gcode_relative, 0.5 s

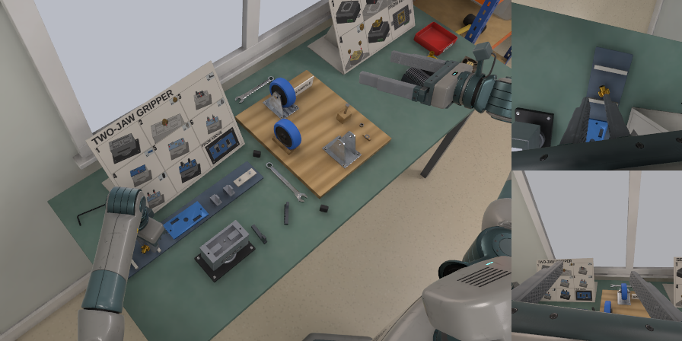R 500 -341 515, 94 17 -30, 10 -97 -24, 128. L 689 210 61, 2 -6 -100, 94 34 0, 27. Base. Camera 173 350 1212, 37 -38 -85, -66 -75 4

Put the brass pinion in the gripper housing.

T1 G91 G1 X0.0 Y0.3 Z0.1
T2 G91 G1 X4.9 Y7.0 Z-4.1 A-1.5 B-0.8 C5.8 S27.0
